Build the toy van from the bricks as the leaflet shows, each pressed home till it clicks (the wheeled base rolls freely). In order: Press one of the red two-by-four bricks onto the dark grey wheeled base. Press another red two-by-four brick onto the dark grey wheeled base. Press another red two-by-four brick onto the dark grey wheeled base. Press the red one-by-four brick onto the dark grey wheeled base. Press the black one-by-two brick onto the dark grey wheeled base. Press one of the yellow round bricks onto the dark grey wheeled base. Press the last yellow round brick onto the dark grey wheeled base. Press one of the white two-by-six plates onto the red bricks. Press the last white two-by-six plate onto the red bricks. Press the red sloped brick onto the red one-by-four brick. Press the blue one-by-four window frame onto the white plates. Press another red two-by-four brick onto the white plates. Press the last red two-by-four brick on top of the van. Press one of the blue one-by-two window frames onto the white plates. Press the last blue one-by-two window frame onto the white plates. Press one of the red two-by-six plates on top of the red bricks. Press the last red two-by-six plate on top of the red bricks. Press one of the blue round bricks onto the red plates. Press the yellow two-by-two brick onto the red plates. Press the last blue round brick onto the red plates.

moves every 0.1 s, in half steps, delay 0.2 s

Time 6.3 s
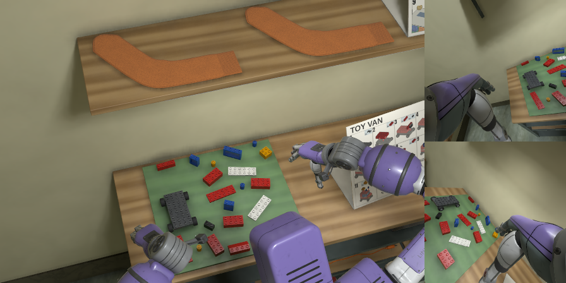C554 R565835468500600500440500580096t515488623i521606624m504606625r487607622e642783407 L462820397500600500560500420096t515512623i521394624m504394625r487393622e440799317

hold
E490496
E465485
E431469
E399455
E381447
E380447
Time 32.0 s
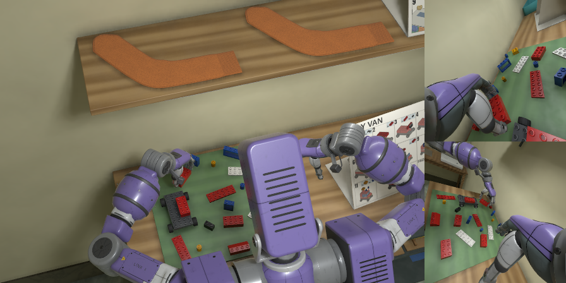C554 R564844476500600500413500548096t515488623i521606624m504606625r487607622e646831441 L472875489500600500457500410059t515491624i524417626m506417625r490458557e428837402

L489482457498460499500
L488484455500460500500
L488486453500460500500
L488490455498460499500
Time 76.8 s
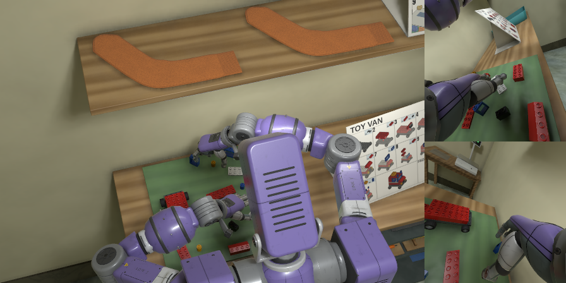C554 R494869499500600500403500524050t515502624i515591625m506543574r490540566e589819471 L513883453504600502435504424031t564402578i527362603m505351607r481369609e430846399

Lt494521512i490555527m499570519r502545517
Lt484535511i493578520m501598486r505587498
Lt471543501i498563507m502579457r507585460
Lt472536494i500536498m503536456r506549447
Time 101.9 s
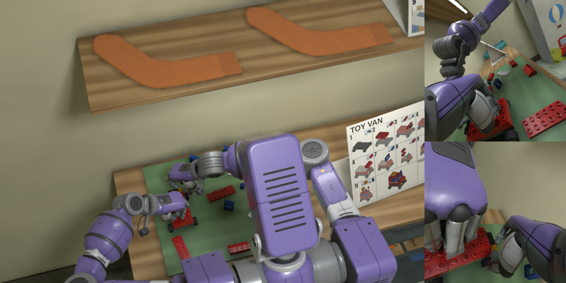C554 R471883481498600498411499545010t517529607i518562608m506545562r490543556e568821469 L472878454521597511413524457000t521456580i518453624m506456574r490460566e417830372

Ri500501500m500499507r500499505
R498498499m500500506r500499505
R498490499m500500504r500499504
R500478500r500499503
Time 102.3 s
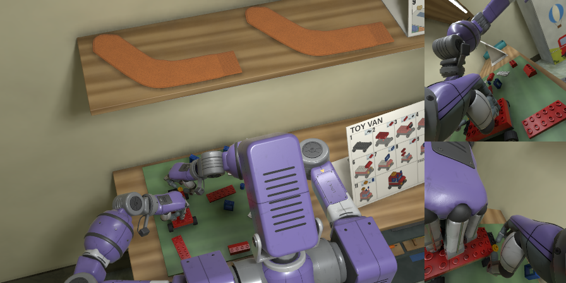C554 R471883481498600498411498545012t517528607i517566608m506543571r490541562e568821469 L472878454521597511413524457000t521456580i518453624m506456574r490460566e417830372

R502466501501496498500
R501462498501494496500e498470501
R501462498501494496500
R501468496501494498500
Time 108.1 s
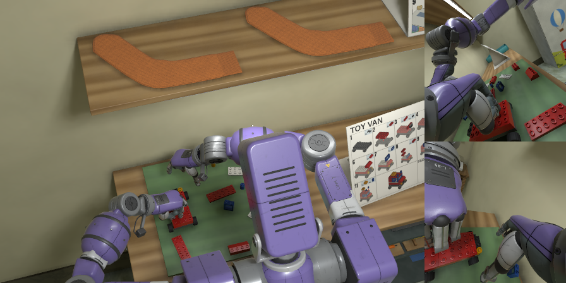C554 R476869488500600501411500545051t515502624i516594626m506543574r490540567e574813470 L471875454530594515415533458000t521456580i518455624m506456574r490460566e417829368

R562530576501516502500t500510485i500489485 L487502496508500486500
R559538571502516501500t501511490i501490491
R555550563500514500500t501511496i501490497
R545556554500512500500t500504499i500497499r500500499
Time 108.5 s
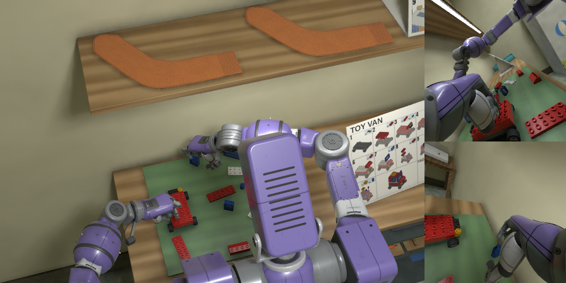C554 R489873503498600501416498555030t516515608i516577609m506543574r490540567e583816471 L468875453541588521421547461000t521456580i518453624m506456574r490460566e417830365

R529556535502508501500t500509497i501491496m501500498r500500497
R515546519502506501500t501500500i500497500m501500500r500501500
R507526506t501500500m500500501r500500501
R501508502t500499501
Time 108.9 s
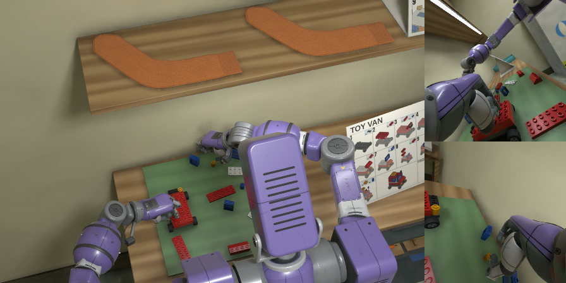C554 R497884513498600502421498561015t516525605i517568606m506543573r490540565e586822471 L468875453541589521421547461000t521456580i518453624m506456574r490460566e417830365

R500500500t500506498i501493497m500500499r500500499
Rt500501500i500501500m500501500r500501500
R498502499i500502501m500500501r501500500
R498516499m500500501r500500501e494500500
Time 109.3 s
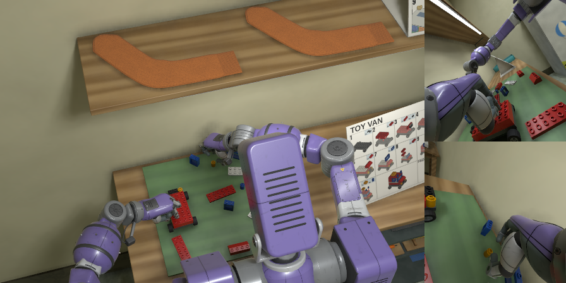C554 R497886513498600502421498562011t517527605i518565606m506543573r490540565e586823471 L468875453541589521421547461000t521456580i518453624m506456574r490460566e417830365

R499528498
R501526498498500499500
R501516498
hold
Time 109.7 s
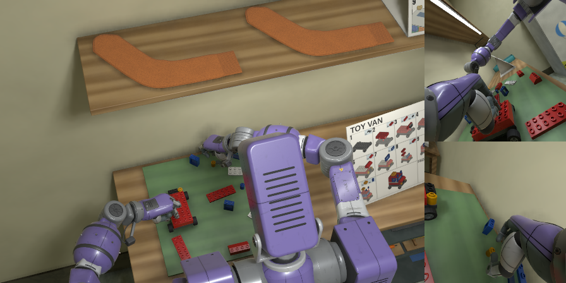C554 R497890513498600502421498561016t517525606i517568608m506543574r490540566e585824471 L468875453541589521421547461000t521456580i518453624m506456574r490460566e417830365

R500502500
hold
Rt500505500i500495500
hold
Ri500495500
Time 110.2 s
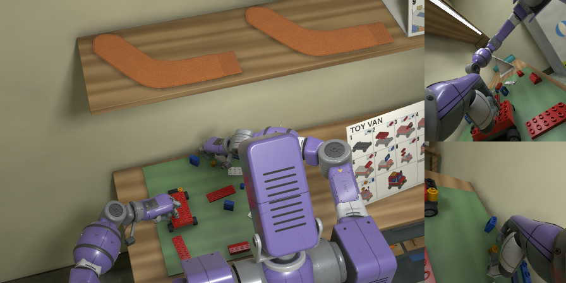C554 R497891513499600501421498562015t517525606i517568608m506543574r490540566e585825471 L468875453541589521421547461000t521456580i518453624m506456574r490460566e417830365

Ri501495500
Ri501495500
Rt501502500i501495500
Rt500503500i500495500
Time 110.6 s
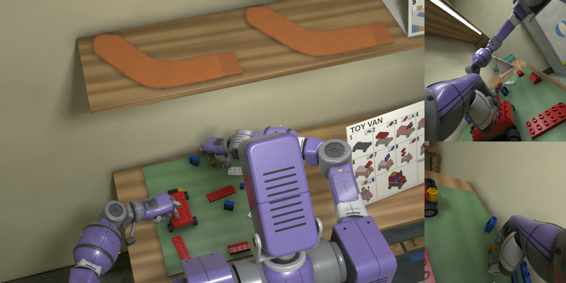C554 R497891513499600501421498562007t517530606i518562608m506543574r490540566e585825471 L468875453541589521421547461000t521456580i518453624m506456574r490460566e417830365

Rt500504500i500495500
Rt500501500i500499499
Rt501502499i501497498m500500499r500500499
Rt501504497i501495496m500500497r500500497
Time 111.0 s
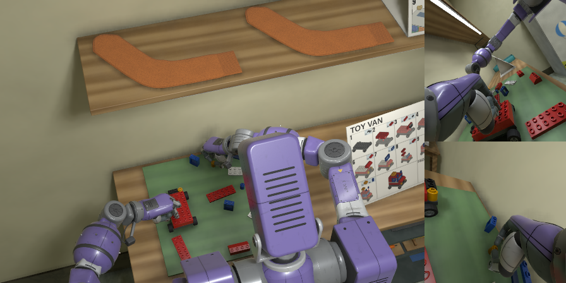C554 R497891513499600501421498561003t517532607i518558609m506543574r490540566e585825471 L468875453541589521421547461000t521456580i518453624m506456574r490460566e417830365

Rt500506497i501493496
Rm500500497r500500497
Rm500500497r500500497
Rm500500497
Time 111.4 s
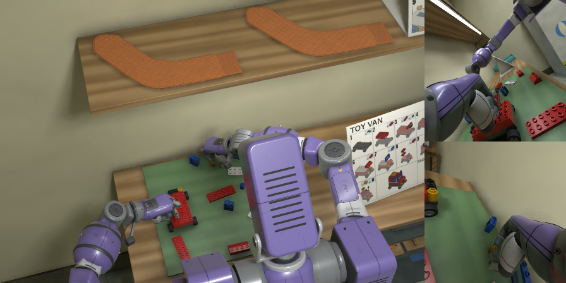C554 R497891513499600501421498562003t518533607i518558608m506543572r490540564e585825471 L468875453541589521421547461000t521456580i518453624m506456574r490460566e417830365

Rm500500497r500500497
hold
R497490497500498500500m500500497r500501497 L500506500
R493470494500496500500 L500514500499500498500
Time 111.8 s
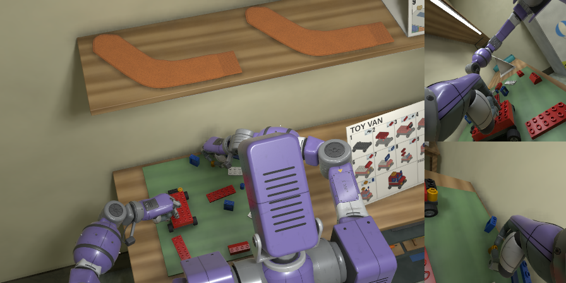C554 R497891513499600501421498562003t518533607i518558608m507544568r490540560e585825471 L468875453541589521421547461000t521456580i518453624m506456574r490460566e417830365

R480450482500494500500m500500497r500501498 L500518500
R462442466500492500500 L500514500
R444444449500492500500m500501498r500501498 L500508500
R433454442500490500500e459472499
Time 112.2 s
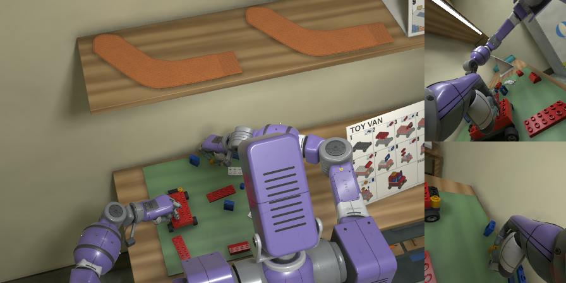C554 R495884511499600501419498559003t518533607i518558608m507544565r490542557e584821471 L468877453542588521421547461000t521456580i518453624m506456574r490460566e417831366

R430462438500490500500e447474497
R426470433498490499500e441480494
R426476431498490499500e440488491
R427484434500490500500e441490487
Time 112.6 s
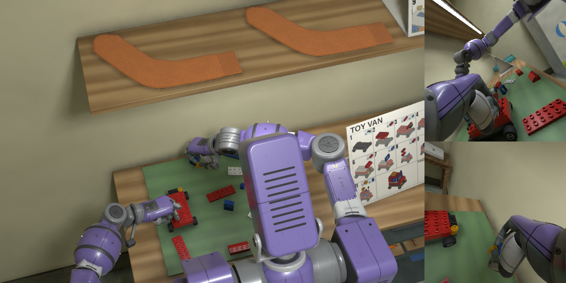C554 R481875499499600501415498553003t518533607i518558608m507545563r490542556e574816470 L468878453542588521421547461000t521456580i518453624m506456574r490460566e417832366

R427490435500490500500
R429502436500492500500
R441514446500494500500
R458524463
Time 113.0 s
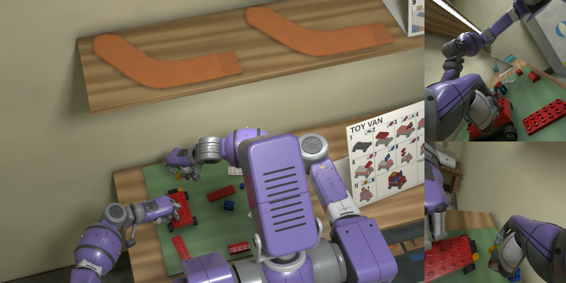C554 R466872485499600500412499547003t518533607i518558608m507545563r490542556e561815467 L468878453542588521421547461000t521456580i518453624m506456574r490460566e417832366

R478522481 L500500500
R494514492
hold
hold
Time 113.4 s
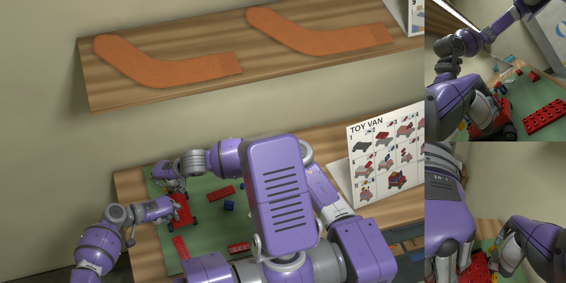C554 R458876478499600500411499546003t518533607i518558608m507545563r490542556e555818465 L468878453542588521421547461000t521456580i518453624m506456574r490460566e417832366

hold
R498506501498498499500e501518498
R497514503496498499500e495528496
R499522502497500497500e499530496
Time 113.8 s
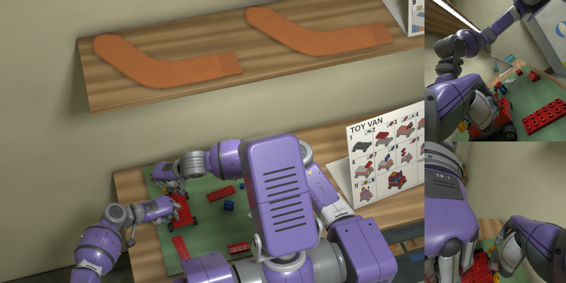C554 R458876478499600500411499546003t518533607i518558608m507545563r490542556e555819465 L468878453542588521421547461000t521456580i518453624m506456574r490460566e417831366

R502522501e503524497
R503518497
R504512499
R502512499
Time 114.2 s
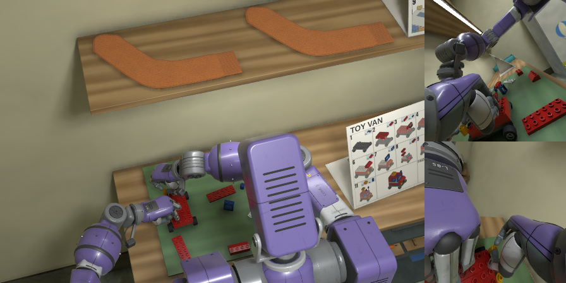C554 R458880478500600499411501545003t518533607i518558608m507545563r490542556e555824464 L468878453542588521421547461000t521456580i518453624m506456574r490460566e417832366

R502510501
hold
R500502500
hold
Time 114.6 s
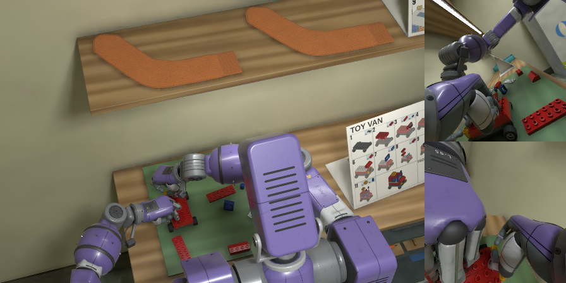C554 R459882478500600499411501545003t518533607i518558608m507545563r490542556e555825464 L468878453542588521421547461000t521456580i518453624m506456574r490460566e417832366

hold
hold
R500498500
R500496500
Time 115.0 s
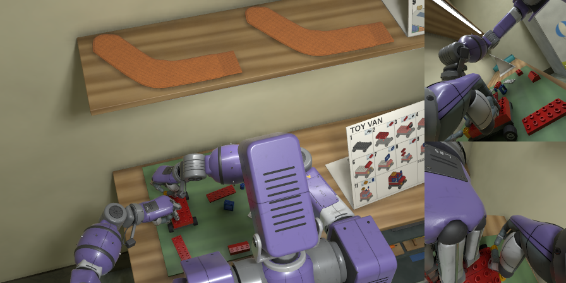C554 R459882478500600499411501545003t517533607i518558608m507545563r490542556e555825464 L468878453542588521421547461000t521456580i518453624m506456574r490460566e417832366

hold
R498498499
R498502499
R500504500
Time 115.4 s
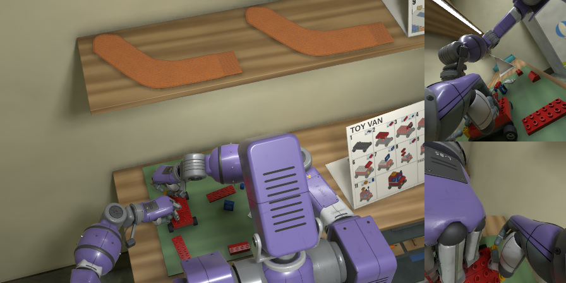C554 R459882478500600499411501545003t517533607i518558608m507545563r490542556e555825464 L468878453542588521421547461000t521456580i518453624m506456574r490460566e417832366

R502506501
hold
R500502500
hold
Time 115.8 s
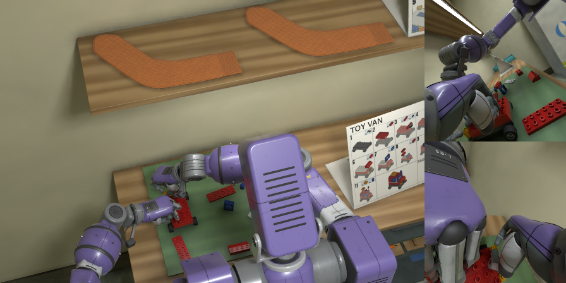C554 R459882478500600499411501545003t517533607i518558608m507545563r490542556e555825464 L468878453542588521421547461000t521456580i518453624m506456574r490460566e417832366

hold
R500498500
R500494500
hold
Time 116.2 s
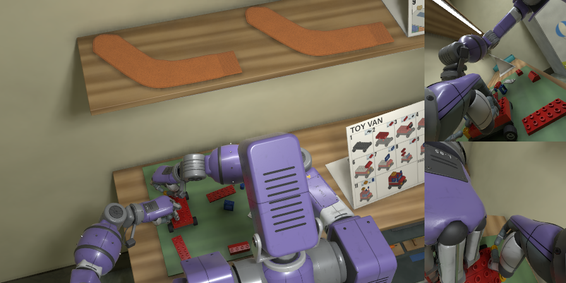C554 R459882478500600499411501545003t517533607i518558608m507545563r490542556e555825464 L468878453542588521421547461000t521456580i518453624m506456574r490460566e417832366

R500498500t500506496i501493497r500501500
R501504498500502500500
R501506498
R500506500
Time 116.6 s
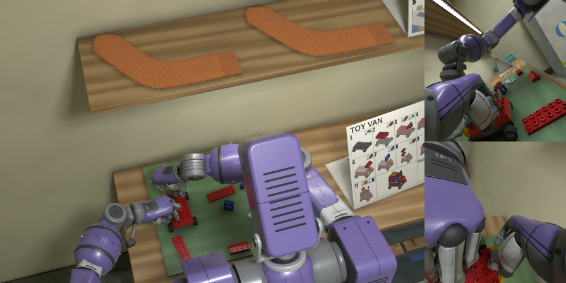C554 R459882477500600499411501546003t517533606i518558609m507545563r490543556e555825464 L468878453542588521421547461000t521456580i518453624m506456574r490460566e417832366

hold
hold
hold
hold
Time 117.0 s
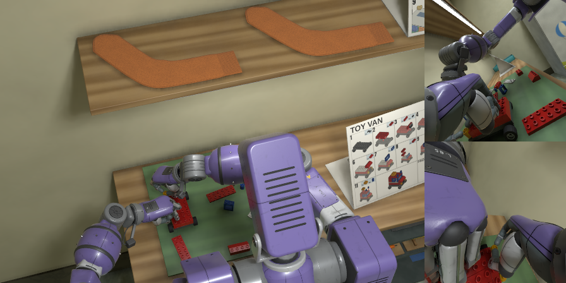C554 R459882478500600499411501546003t517533606i518559609m507545563r490543556e555825464 L468878453542588521421547461000t521456580i518453624m506456574r490460566e417832366

Rt500506496i502491495 L500504500
Rt500507495i502490494 L499508498
R500502500
R500504500e502512499
R499508502e501518498
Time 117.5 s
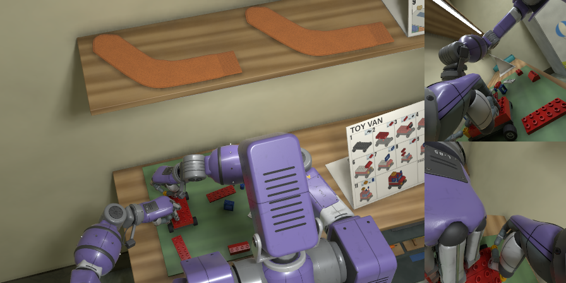C554 R459882477500600499411501546003t517533606i518559609m507545563r490543556e555825464 L468878453542588521421547461000t521456580i517452625m506456574r490460566e417832366

R499508502e503520497 Li499501500
hold
R500506500
hold
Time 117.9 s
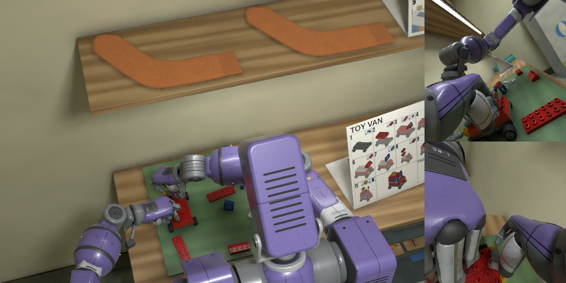C554 R459883478500600499411501546003t517534605i518559609m507545563r490543556e555828464 L468878453542588521421547461000t521456580i517451625m506456574r490460566e417832365

Li500502499
L500502500
R500504500 L500498500i500503499
Rt500506498i502488493
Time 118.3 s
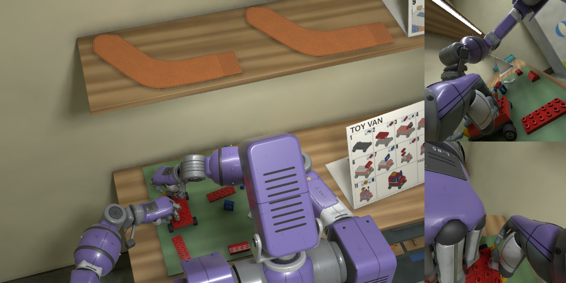C554 R459883478500600499411501546002t517534605i518559609m507545563r490543556e555828464 L468878452542588521421547461000t521456580i517451625m506456574r490460566e417832365

Li500501500
Li500499500
hold
Rt500508496i503486490
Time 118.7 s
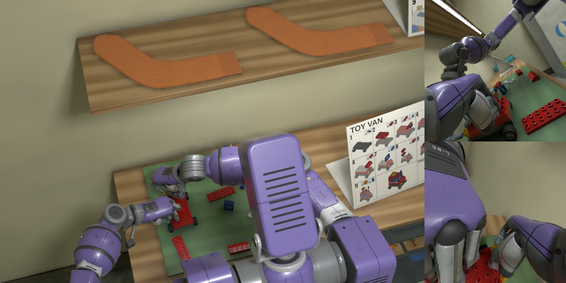C554 R458883478500600499411501546002t517534605i518559610m507545563r490543556e555828464 L468878452542588521421547461000t521456580i517453624m506456574r490460566e417831365

R500502500t502515492i505480485r500499501
R500500500t501513494i503482488 Li500498501
Rt500505498i499492496r500501500
Rt500499500i499501500r500501499
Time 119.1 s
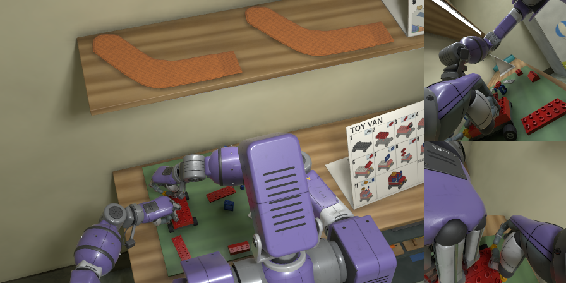C554 R458883478500600498411501546002t517534605i519559609m507545563r490543556e555828464 L468878452542588521421547461000t521456580i518455624m506456574r490460566e417831365

Rt500498500i499502500
Rt500497500i499503500
Rt500497500i499503500
Rt500494500i499506499m500500502r500499502
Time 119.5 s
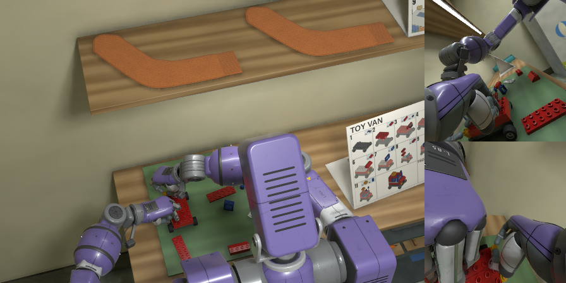C554 R458883478500600499411501546005t517533605i518561610m507545563r490544556e555828464 L468878453542588521421547461000t521456580i518453624m506456574r490460566e417831365

Rt500493501m500499506r500498506
Rt500493502i500503499m500498507r500497506
Rt500495502m500499507r500498507
R502500501t500496502m500500505
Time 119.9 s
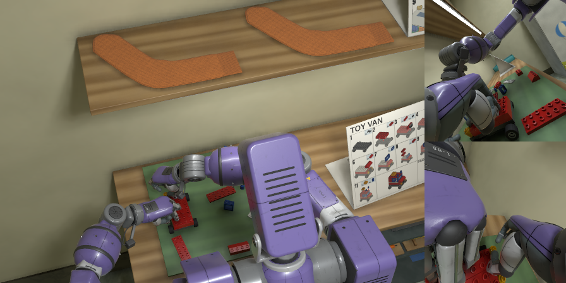C554 R458882477500600499411501546013t517527605i517566609m507543569r490541561e555828464 L468878452542588521421547461000t521456580i518453624m506456574r490460566e417831365

R502490501i500499499r500500503
R502478501499498502500t499498501m500501502r500500502
R502468499499496502500t499500501
R503464497502492501500t500504500
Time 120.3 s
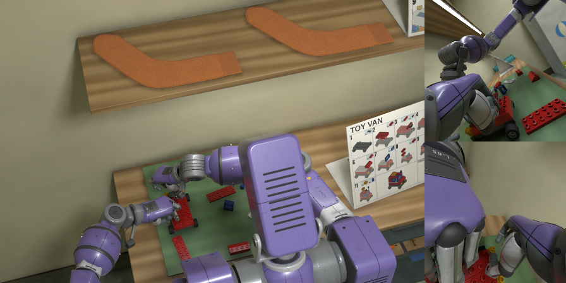C554 R459880478500600498411501546016t518523607i517566608m507543573r490540565e556827464 L468878453542588521421547461000t521456580i518453624m506456574r490460566e417831365

R503464497504492499500t500505499
R503466497502492501500
R502480499
R500492500500498500500
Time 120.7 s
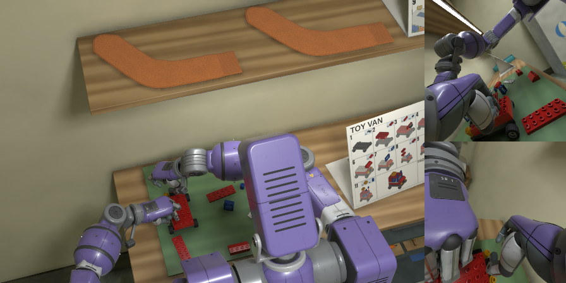C554 R459873477500600500409500541012t517528606i517566607m507544574r490540566e557824465 L468878452542588521421547461000t521456580i518453624m506456574r490460566e417831365

hold
hold
Ri500500501
Rt512506503i499507504m499499504r500500501
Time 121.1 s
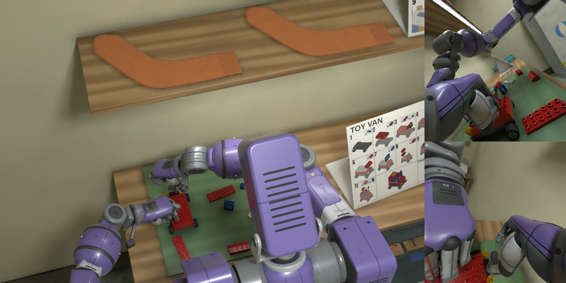C554 R459872477500600500408500540011t517528606i517566608m507544574r490540566e557823465 L468878452542588521421547461000t521456580i518453624m506456574r490460566e417831365

Rt535522500i498530511m498509530r500499516
Rt546540489i503557503m497551551r497525548
Rt536553475i508561489m498596531r493577547
Rt508554467i509542483m500595499r493598517
Rt491538475i507521485r496575486
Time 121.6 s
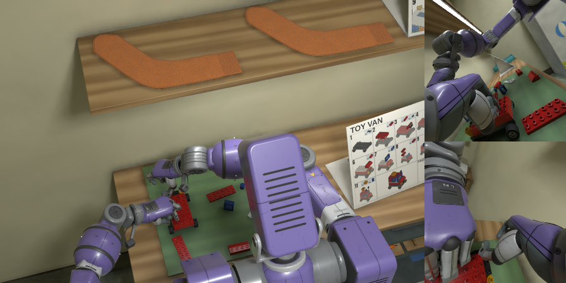C554 R459872477500600500408500540019t560556604i517610617m504571620r488549603e557823465 L468878453542588521421547461000t521456580i518453624m506456574r490460566e417831365

Rt489520486i503505496m501517487r499531482
Rt494504500i498490509m500500499r500509492
Rt497486509i492460525m499459518r501483510
Rt490471514i491430525m500413504r504430513
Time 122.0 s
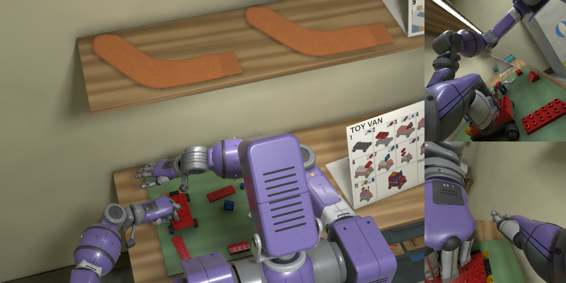C554 R459872477500600500408500540026t559602574i526640601m504648608r483639603e557823465 L468878453542588521421547461000t521456580i518453624m506456574r490460566e417831365

Rt478459508i495424512m502406468r507405480
Rt469456498i499450501m503441450r506426454
Rr504470454
Rt487485495
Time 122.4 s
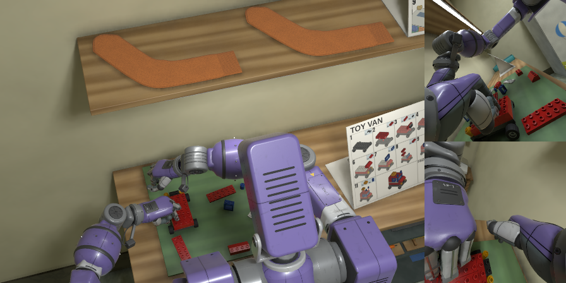C554 R459872477500600500408500540000t537562587i516557627m506546588r489545590e557823465 L468878453542588521421547461000t521456580i518453624m506456574r490460566e417831365

Rt495495497m500499496r500500492
R500502500i500498499
R499514498t497498498m500500499 L502504494
R497526497i501496499 L503506488
